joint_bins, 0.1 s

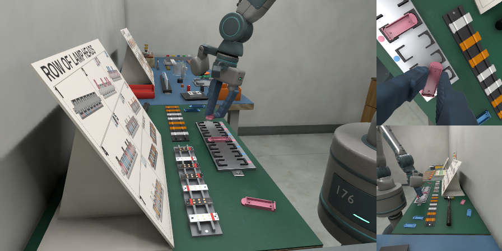R joints 46 21 121 13 26 98, 392 -342 53, 21 -8 -97, 41 -90 16, 20. Torso joints 76. Base. Camera 783 357 310, -39 -85 -35, -91 40 2

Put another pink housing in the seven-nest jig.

123 127 129 113 127 177 50 128 128 128 128
